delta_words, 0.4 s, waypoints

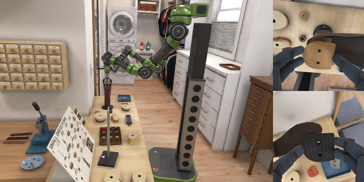R -198 454 1859, -51 86 1, 15 8 99, 52, tips 0 -35 145, 12 34 146, -12 34 146. L -235 507 1651, -1 100 -1, -11 0 99, 52, tips 0 35 145, 12 -34 146, -12 -35 146. Base. Camera 770, 2 33 94, 100 -5 0

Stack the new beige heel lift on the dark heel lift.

R right 1 near 1 close 15t500541485i500465487m500464486 L down 4 away 2 tipright 1 close 15t500491499i500508499m500507499 B500500500
